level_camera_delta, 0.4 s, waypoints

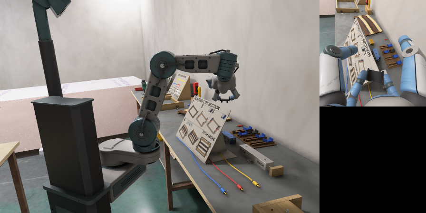R 287 238 1103, 14 60 79, 74 47 -49, 94, tips 0 -62 157, 93 0 158, 0 51 158, -32 0 158. Base. Camera 597, -2 25 97, 100 7 0

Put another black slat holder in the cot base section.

R500500503500500500485i500500500m500481496r512500496 B552504593
